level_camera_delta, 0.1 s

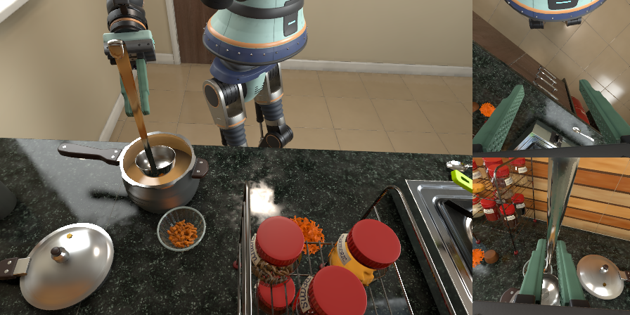R -157 315 373, 20 45 -87, -98 2 -21, 14. L 260 222 780, 0 100 0, 72 0 70, 80. Camera 1480, 3 76 65, 100 -4 0

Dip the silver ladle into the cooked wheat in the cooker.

R499510506500500500486 L500500500
